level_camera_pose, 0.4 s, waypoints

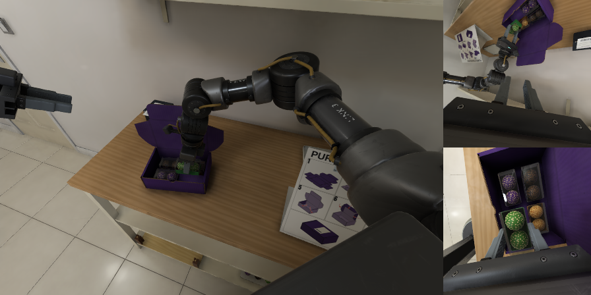R -121 556 451, -21 98 3, 12 0 99, 45. L -356 252 383, 74 53 41, -49 0 87, 28. Base. Head -24 46. Camera 672, 0 72 69, 100 0 0
R470639363479598503512500599045 L411563346574553541451500587028 B500500500 E500500

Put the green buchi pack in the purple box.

R469646362479598503512500599043 L410563346574553541451500587028 E501500
